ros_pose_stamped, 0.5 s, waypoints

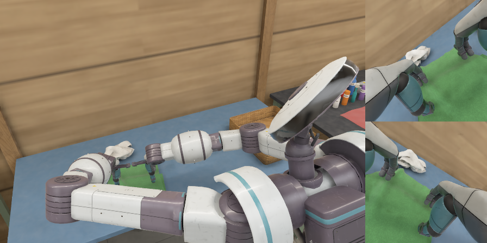R 774 266 847, 0 0 -100, 99 -17 0, 60, tips 21 18 153, 30 98 155, 6 98 154. L 805 442 846, 1 -1 -100, -99 17 -1, 61, tips 22 -17 153, 30 -98 155, 6 -98 154. Base. Camera -343 499 1898, 78 -29 -55, -38 -93 -4
right_pose: {position: {x: 0.7735, y: 0.2656, z: 0.8466}, orientation: {x: 0.765, y: 0.644, z: -0.002, w: 0.000}}
right_gripper: {position: 0.0597}
right_thumb: {thumb_x: 0.0212, thumb_y: 0.0181, thumb_z: 0.1533}
right_index: {index_x: 0.0302, index_y: 0.0981, index_z: 0.1546}
right_middle: {middle_x: 0.0061, middle_y: 0.0981, middle_z: 0.1543}
left_pose: {position: {x: 0.8053, y: 0.4424, z: 0.8458}, orientation: {x: 0.644, y: -0.765, z: 0.006, w: 0.001}}
left_gripper: {position: 0.0605}
left_thumb: {thumb_x: 0.0215, thumb_y: -0.0172, thumb_z: 0.1530}
left_index: {index_x: 0.0300, index_y: -0.0983, index_z: 0.1547}
left_middle: {middle_x: 0.0060, middle_y: -0.0980, middle_z: 0.1545}
base: {forward: 0.0000, left: 0.0000, turn_left: 0.000}

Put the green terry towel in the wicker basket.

right_pose: {position: {x: 0.7734, y: 0.2659, z: 0.8302}, orientation: {x: 0.765, y: 0.644, z: 0.003, w: 0.004}}
right_gripper: {position: 0.0600}
right_thumb: {thumb_x: 0.0213, thumb_y: 0.0178, thumb_z: 0.1533}
right_index: {index_x: 0.0301, index_y: 0.0984, index_z: 0.1546}
right_middle: {middle_x: 0.0061, middle_y: 0.0982, middle_z: 0.1543}
left_pose: {position: {x: 0.8050, y: 0.4417, z: 0.8282}, orientation: {x: 0.644, y: -0.765, z: 0.015, w: -0.003}}
left_thumb: {thumb_x: 0.0213, thumb_y: -0.0165, thumb_z: 0.1529}
left_middle: {middle_x: 0.0057, middle_y: -0.0975, middle_z: 0.1551}
base: {forward: 0.0000, left: 0.0001, turn_left: 0.000}
